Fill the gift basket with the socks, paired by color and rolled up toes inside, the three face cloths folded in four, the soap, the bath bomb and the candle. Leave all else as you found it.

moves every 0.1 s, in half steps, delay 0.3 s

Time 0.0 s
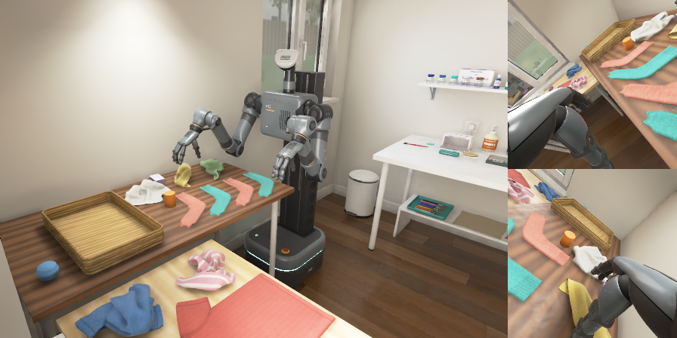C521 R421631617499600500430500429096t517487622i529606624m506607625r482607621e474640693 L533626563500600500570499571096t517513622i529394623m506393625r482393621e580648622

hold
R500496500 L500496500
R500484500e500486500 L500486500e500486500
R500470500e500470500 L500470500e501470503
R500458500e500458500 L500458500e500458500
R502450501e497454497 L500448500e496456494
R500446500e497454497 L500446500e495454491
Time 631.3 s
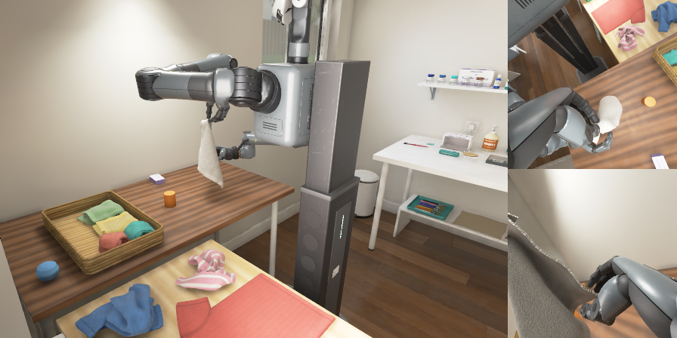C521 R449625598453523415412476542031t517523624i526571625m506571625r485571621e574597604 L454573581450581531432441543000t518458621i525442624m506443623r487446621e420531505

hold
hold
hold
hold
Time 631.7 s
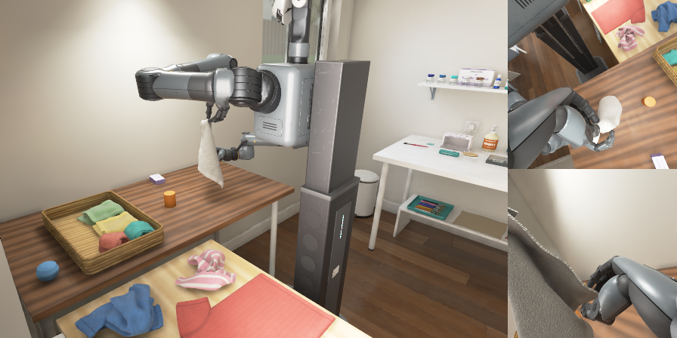C521 R448625597453523415412476541030t517524624i526570625m506570625r485570621e573597603 L454573581450581531432441543000t518458621i525442624m506443623r487446621e420531505

R501498498r500498500
Rt500504499i500497499m500499499r500496500
R503498499t500502500i500498500m500498500r500497500
R503496499i500499500m500499500r500496500
R501496498t500504499i500498500m500499500
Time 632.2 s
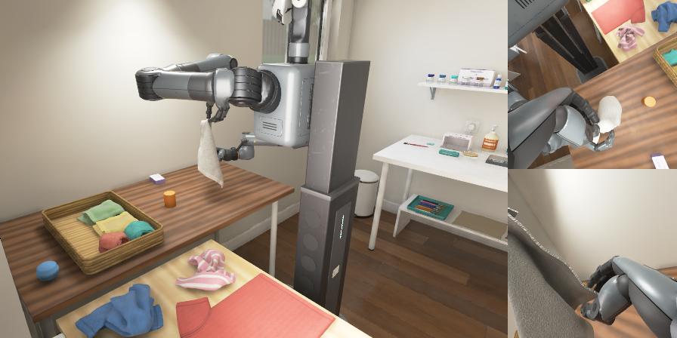C521 R448625596453523415412476541030t517524624i526570625m506570624r485569621e573597604 L454573581450581531432441543000t518458621i525442624m506443623r487446621e420531505

R501496498t500503500i500496500m500496500r500496500
R501496498t500503500
Ri500496500m500496500
R501498498t499503500m500496500
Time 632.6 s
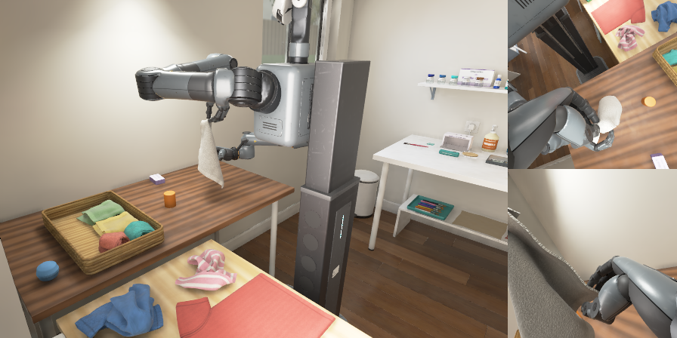C521 R448625596453523415412476542025t517526623i525568624m506569624r486565621e573597604 L454573581450581531432441543000t518458621i525442624m506443623r487446621e420531505

Rt500502500m500499500r500497500
Rt500500501i500499500m500499500
Rt500499500i500501500
Rt500505499i500497500m500498500
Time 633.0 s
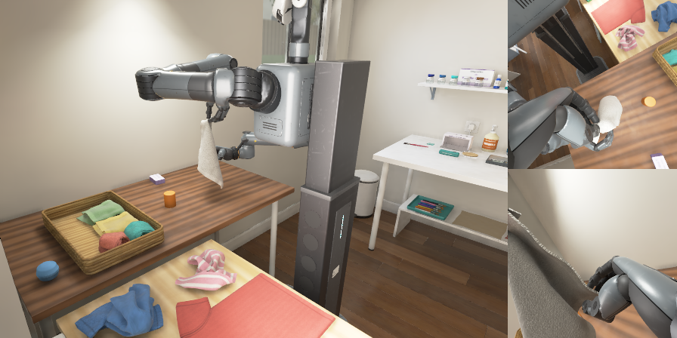C521 R448624596453523415412476542017t517530623i525563624m506564624r486563621e574597604 L454573581450581531432441543000t518458621i525442624m506443623r487446621e420531505

Rt500503500i500499500
Rt500502500m500501500
Rt501506498i500497499m500498499r500497500
Rt500501500i500500501m500500501r500498500
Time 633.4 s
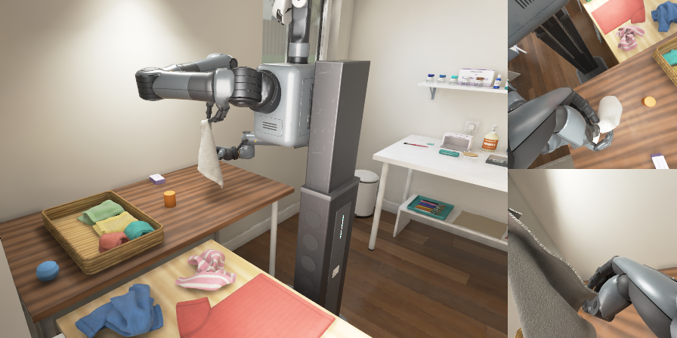C521 R448624596453523415412476541015t517531623i525562624m506563624r486560621e574597604 L454573581450581531432441543000t518458621i525442624m506443623r487446621e420531505

Rt500505499i500497500m500498500r500497500
Rt500508498i500496499m500498500
Rt500500501i500497500m500496500r500500499
Rt500498501i500499500m500499500r500497500
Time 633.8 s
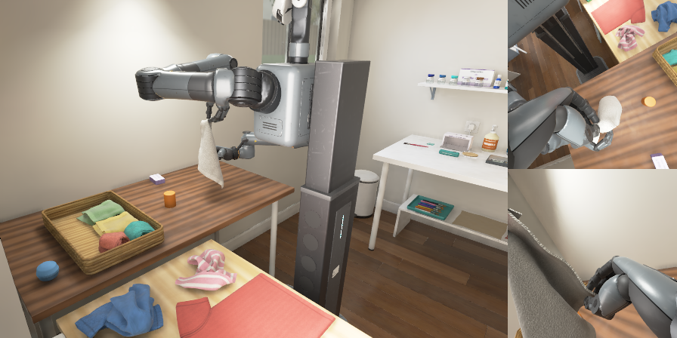C521 R448624596453523415412476541008t517536623i525560625m506562625r486558621e574597604 L454573581450581531432441543000t518458621i525442624m506443623r487446621e420531505

Rt500504499i500495499m500498499r500497500
Rt501512496i499492497m500496498r500496500
hold
hold
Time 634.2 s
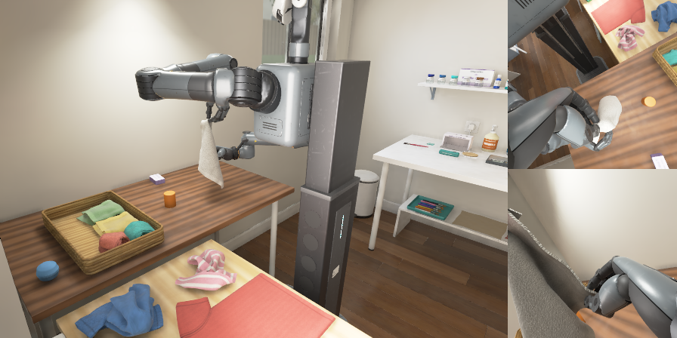C521 R448624596453523415412476541003t517538623i524557624m506559624r487555621e574597604 L454573581450581531432441543000t518458621i525442624m506443623r487446621e420531505

Rr500499500
hold
Ri499492497
hold
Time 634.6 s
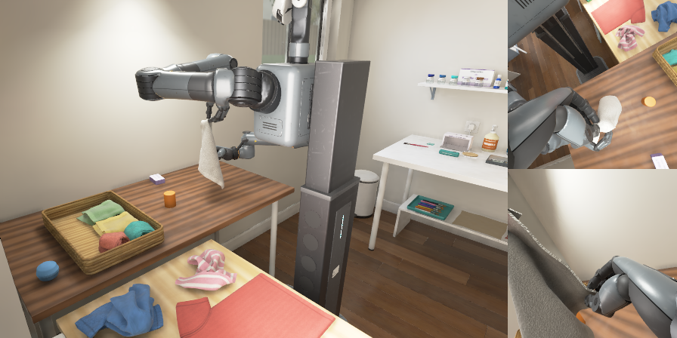C521 R448624596453523415412476541001t517539622i524556624m506557624r487552621e574597604 L454573581450581531432441543000t518458621i525442624m506443623r487446621e420531505

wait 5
R501500503501502498500 L500500500501500498500
R511498511507504492500 L496504500501494492500
R521494519516508487500 L490506503503488486500
R523492524521510485500 L488508502504486484500
R523494524521510485500 L488508502504486484500
R523494524521510485500e534436565 L488510502505486483500
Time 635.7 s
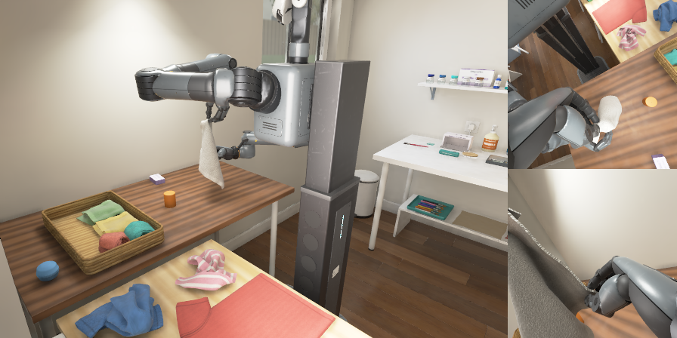C521 R450624598452529417412477543001t517539622i524556624m506557624r487552621e578594608 L453574582452583530428444541000t518458621i525442624m506443623r487446621e420532503

R524496522519512484500e526424570 L488510502503486482500
R523494524519510486500e523434552 L488508504502486484500
R521492519515508489500e524476510 L490506503503488486500
R520488514515508489500e530516473 L491508501505488487500
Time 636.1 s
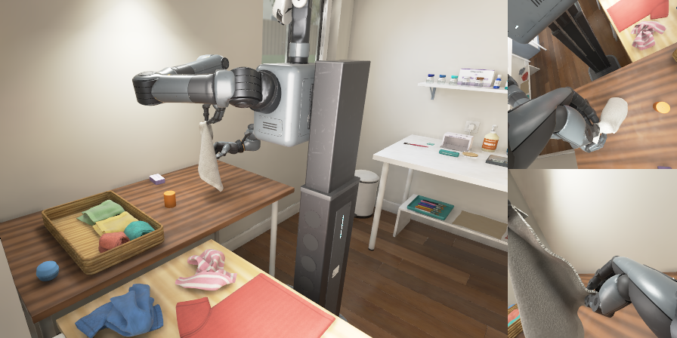C521 R454623603451545425413480546001t517539622i524556624m506557624r487552621e584585617 L451576582459587529419451532000t518458621i525442624m506443623r487446621e420534499

R519484516517508485500 L489508500508486486500
R521480519519510484500 L487508499510484487500
R520480521519510484500 L487510501510482485500
R522482521519510484500 L488510502510484485500
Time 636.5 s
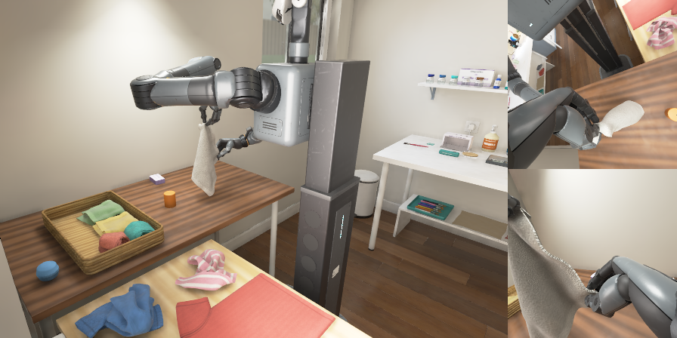C521 R459622607451558435415482549001t517539622i524556624m506557624r487552621e590579621 L449578583466590527411460522000t518458621i525442624m506443623r487446621e419536496

R522480521519508484500 L488508502510484485500
R521480519517508483500 L488510502510484487500t501493498
R521480519517510483500 L488510502510484487500
R519478518517508483500 L488510502510482485500
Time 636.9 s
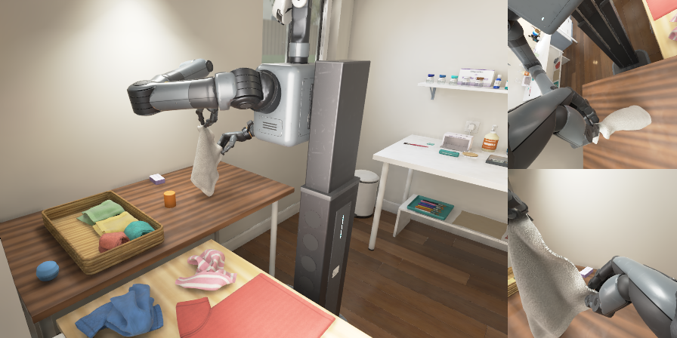C521 R463618612455572448416486553001t517539622i524556624m506557624r487552621e595583614 L447580583473591530405469508000t517458621i525442624m506443623r487446621e419540489

R514474514517506485500t502511496 L489510500512482485500i499507498
R510472508517506485500 L489510500513482488500m500502499
R508472507516508482500 L489510500514480491500
R508472507516508482500 L489510500514480491500e507504462
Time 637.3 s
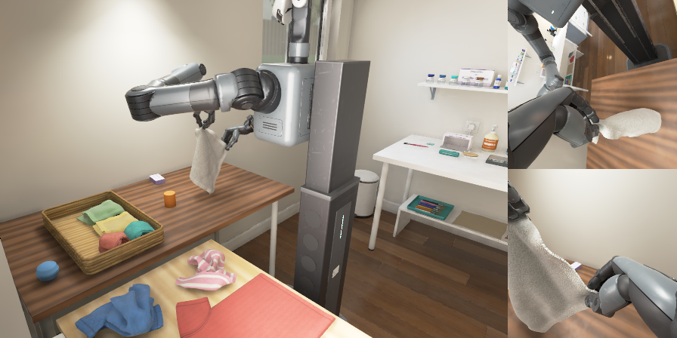C521 R468614617461584461419489557001t517539622i524556624m506557624r487552621e597583613 L445582584479592533402480494000t517457621i525441624m506442624r487446621e420543483

R508472507516506482500 L489510500515482489500
R509472510516506482500 L489510500515482489500r500501500
R509470510515506484500 L489510500515480489500
R506472507513506484500 L489510500515480489500
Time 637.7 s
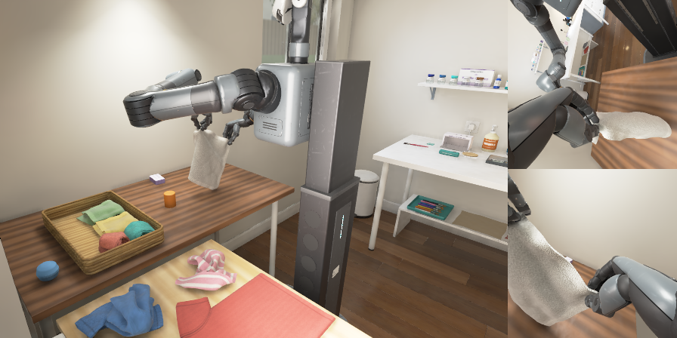C521 R470608619470592473421491560001t516539622i524556624m506557624r487552621e594581616 L442584584481590540403489478000t517458621i525442624m506442624r487446621e421545475

R499474502510506485500 L491510501516480491500
R496476500510506485500 L491510501517480494500
R495476502510506485500 L489512500517478494500
R496476500510506487500 L489512500517478494500
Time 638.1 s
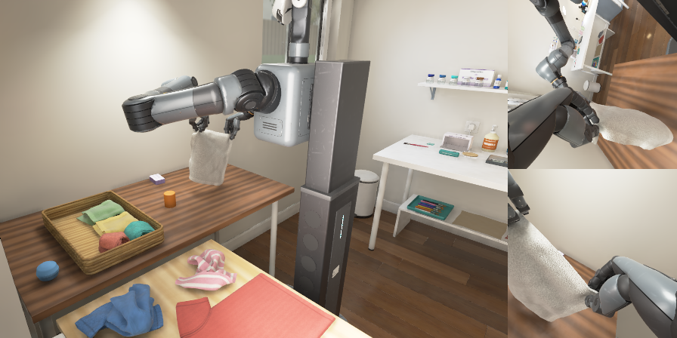C521 R472602621480597485423494564001t516539622i524556624m506558624r487552621e589579621 L440586584482586547407501463000t517458621i525442624m506442624r487447621e423547467

R496474500510506487500 L491512501517478494500m500503499
R497474501508504486500 L491510501517478494500
R497476503508504486500 L491510501517480494500t502492497
R497482501509504488500 L494508500512484496500
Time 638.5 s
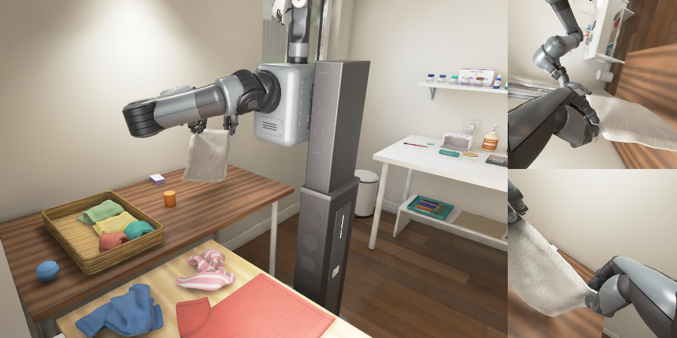C521 R472597622490599493426497567001t516539622i524556624m506558624r487552621e581577625 L438589585478581554414511450000t517458621i524442624m506442624r487447620e426548460

R498492499
hold
L502500501502500501500
hold
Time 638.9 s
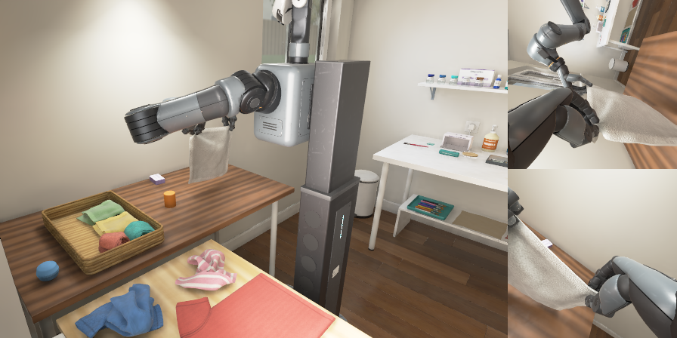C521 R471592622500600500428500570001t516539622i524556624m506558624r487552621e572575629 L436591585473575560424521439000t516458621i524442624m506442624r487447620e430552454

R500498500 L500500500500500500500
hold
hold
hold
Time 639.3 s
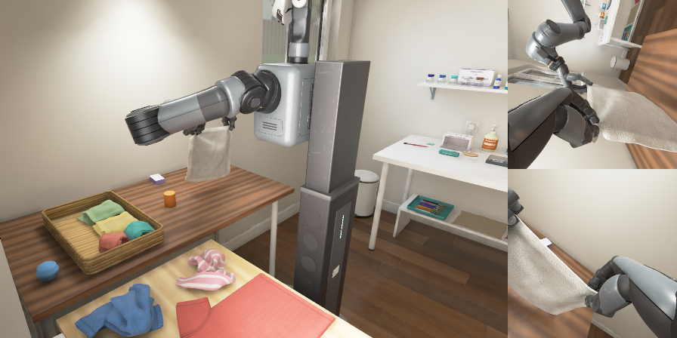C521 R471592623500600500428500570001t516539622i524556624m506558624r487552621e572575628 L436591585472575560424521439000t516458621i524442624m506442624r487447620e430552454

hold
hold
hold
hold
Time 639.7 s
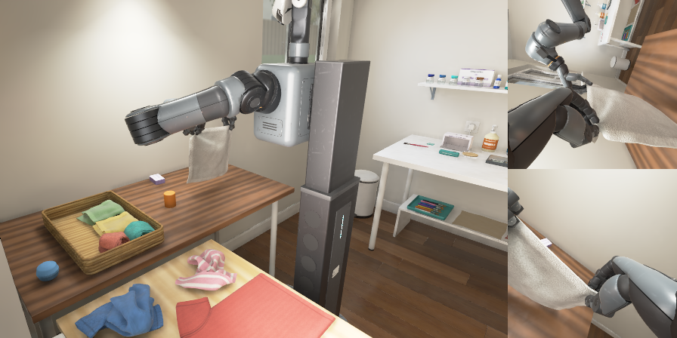C521 R471592623500600500428500570001t516539622i524556624m506558624r487552621e572575629 L436591585472575560424521439000t516458621i524442624m506442624r487447620e430552454

hold
hold
hold
hold
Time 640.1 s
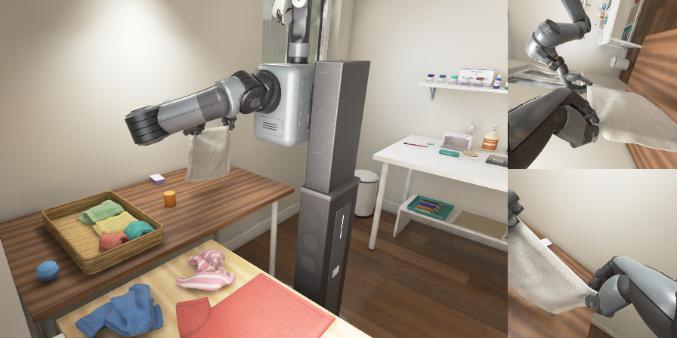C521 R471592623500600500428500570001t516539622i524556624m506558624r487552621e572575629 L436591585472575560424521439000t516458621i524442624m506442624r487447620e430552454

hold
R510508491501500503500 L509510493499498504500
R519518479503500503500 L519520484497496507500
R525522475504502506500 L527524481498494510500
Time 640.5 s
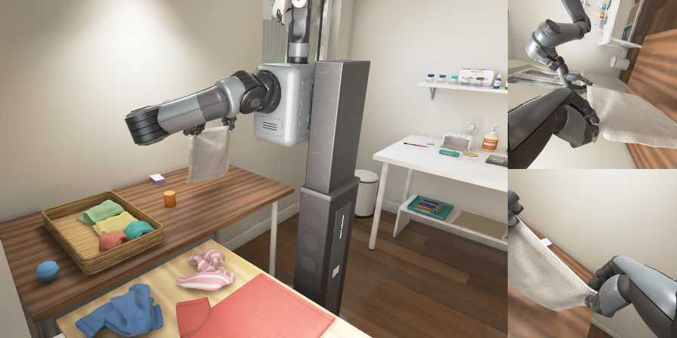C521 R471592623500600500428500570001t516539622i524556624m506558624r487552621e572575629 L436591585472575560424521439000t516458621i524442624m506442624r487447620e430552454

R525520475504500506500 L527524481498494510500
R525522475 L526524478501496509500
R526526474501500498500e524502492 L527524474504498506500
R527526474499500497500e524502492 L528526472505498504500i499507498
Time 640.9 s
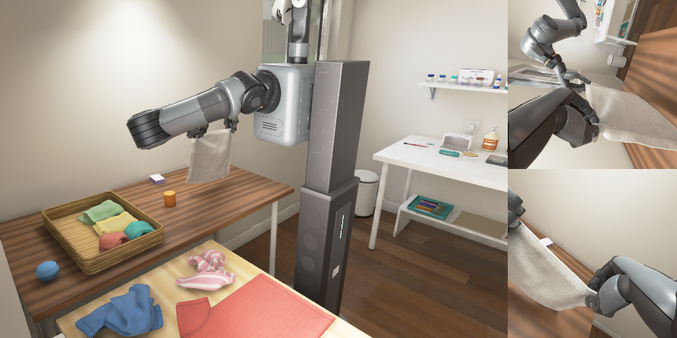C521 R475596619497600502429496570001t516539622i524556624m506558624r487552621e578577626 L440595582466574558425516436000t516458621i524442624m506442624r487447620e433557451

R528524472e525504491 L528526472505500504500
R527524474497500497500 L527526474503500503500
R524524477 L524524477
R521526480497500497500 L521526478502500501500
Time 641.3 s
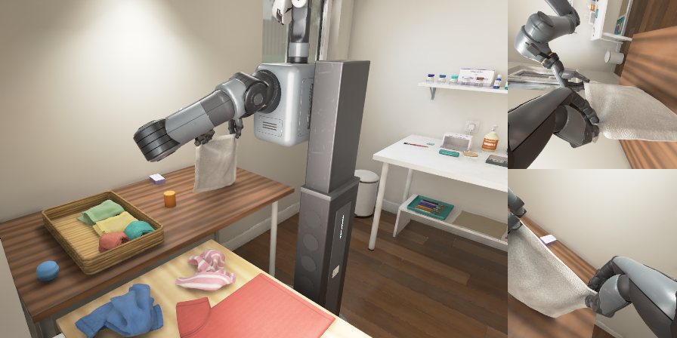C521 R480600614497600503428496570001t516539622i524556624m506558624r487552621e582577625 L445599577462572559425514435000t516458621i524442624m506442624r487447620e438561446

R521524480 L521526478
R521524478499500497500e521514480 L521524478
R521524478497500497500e522528466 L521524478499500502500
R521528478e524528462 L521528478
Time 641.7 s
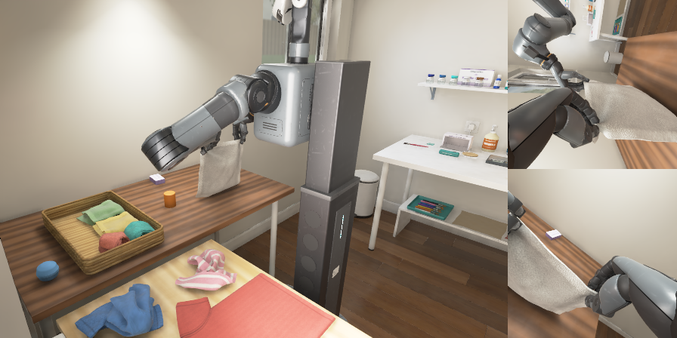C521 R485606609499600501428498570001t516539622i524556624m506558624r487552621e587579622 L450605572461570560425514436000t516458622i524443624m506443624r487447620e444564441

R521530478e525518469 L523532479
R521532478498500499500 L521534478
R521532478497500497500 L521532478
R523532479 L521532478
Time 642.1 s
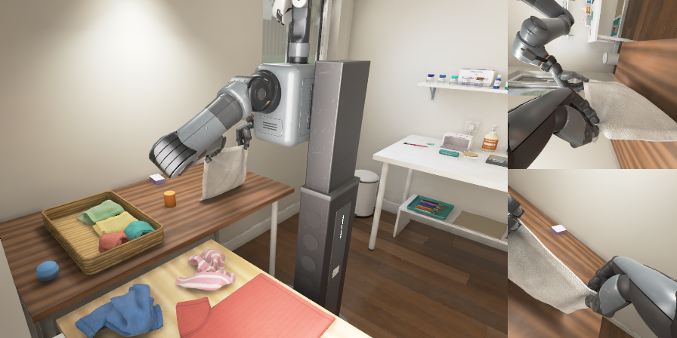C521 R491612603501600499428501570001t516539622i524556624m506558624r487552621e593584615 L455611567461569561425514436000t516458622i524443624m506443624r487447620e452567436

R523532479497500497500 L521532478
R521534478 L521534478
R521534480 L521534480
R520536482 L520536482
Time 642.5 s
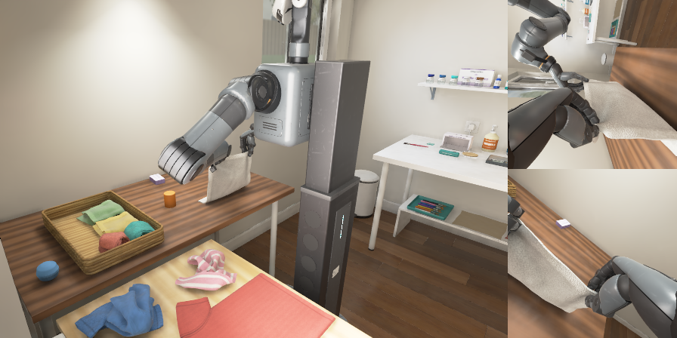C521 R495618599502600498428503570001t516539622i524556624m506558624r487552621e597584612 L460617563461569561425514436000t516458622i524443624m506443624r487447620e457569433

R518536481498502499500 L520536482
R518534481 L518536481
R518532481498500499500e516496493 L518532481
R511520489 L511520487
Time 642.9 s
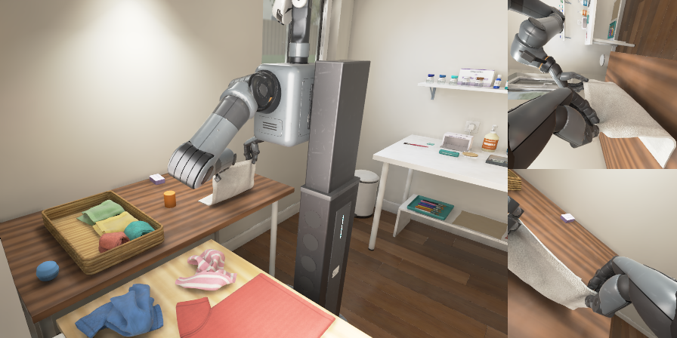C521 R499626595503600497428504570001t516539622i524556624m506558624r487552621e601584609 L464625558461569561425514436000t516458622i524443624m506443624r487447620e463570430

hold
R500500500
R500500500
hold
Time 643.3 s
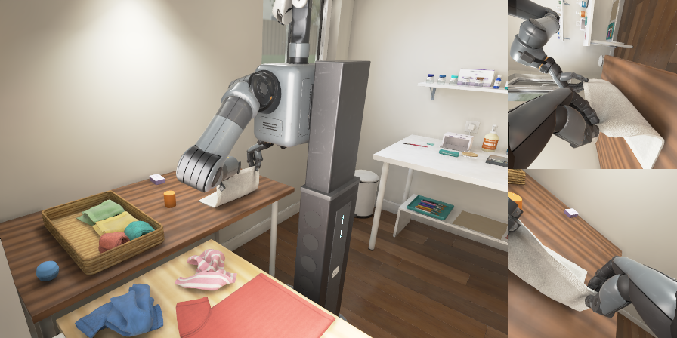C521 R503632591504600496429505570001t516539622i524556624m506558624r487552621e604584607 L468631555461569561425514436000t516458622i524443624m506443624r487447620e467571428

hold
hold
hold
R487502510496498494500 L491502507491498494500
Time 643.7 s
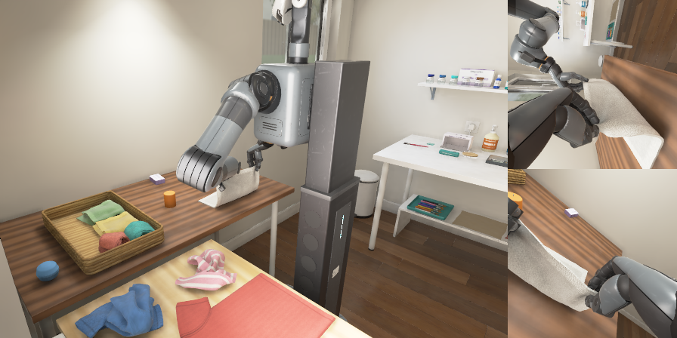C521 R503632591504600496429505570001t516539622i524556624m506558624r487552621e604584607 L468631555461569561425514436000t516458622i524443624m506443624r487447620e467571428

R473504519491496490500 L484504513481496488500
R466504525490494487500 L481506516478496485500
R467504524490494487500 L481508516478496485500
R471506519489496489500 L481508514478498485500
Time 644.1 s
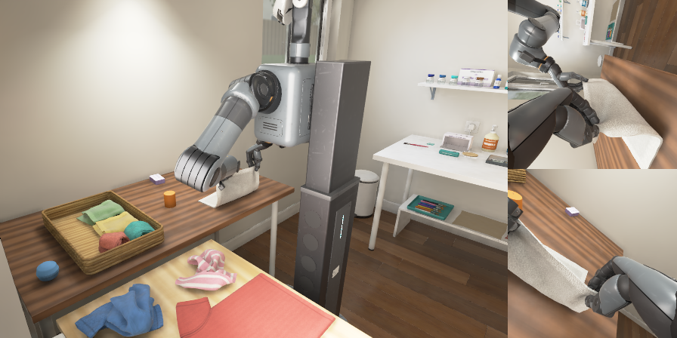C521 R500632593507599493428510569001t516539622i524556624m506558624r487552621e601585608 L466632556463575555426512434000t516458622i524443624m506443624r487447620e463572430

R476510516490496492500 L485510511480498486500
R478512517492496493500 L485512511482498486500
R478514517495496491500 L485512511482498484500
R476514518495498491500 L485512511481498484500
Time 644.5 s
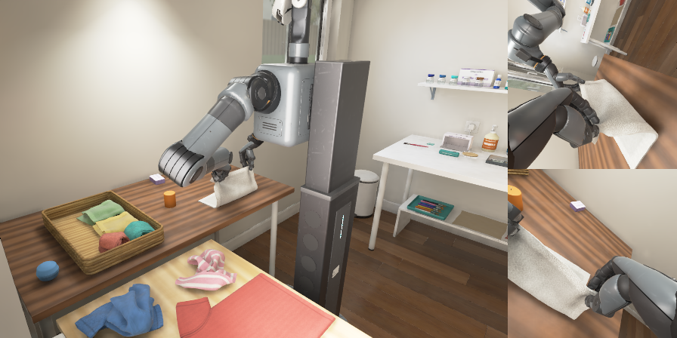C521 R495634597515598486427520565001t516539622i524556624m506558624r487552621e594586611 L463634558470585543428510431000t516458622i524443624m506443624r487447620e455572436

R476514516494498493500 L484514513480496486500
R479518515494496493500 L485518511482496486500
R480524513494496493500 L487522510484498487500
R481526514494498493500e473500509 L487522510485498488500
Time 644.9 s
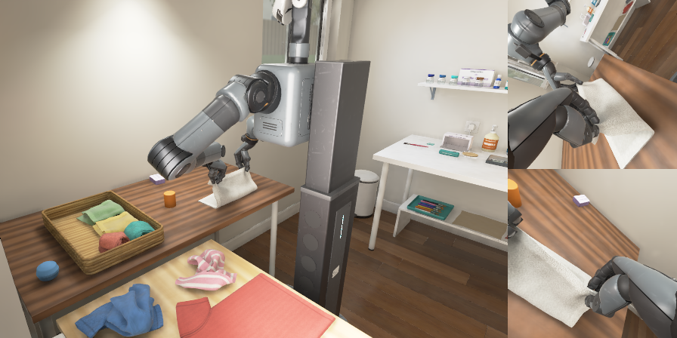C521 R490637601522596482427528562001t516539623i524556624m506558624r487552621e588587613 L460637560479593530431508428000t516458622i524443624m506443624r487447620e446570444

R481526516494498493500 L487524510485498488500
R480528513494496493500 L487524510484498487500
R480528513494498493500 L487524512484496487500
R482530512496498494500 L487526510485496488500
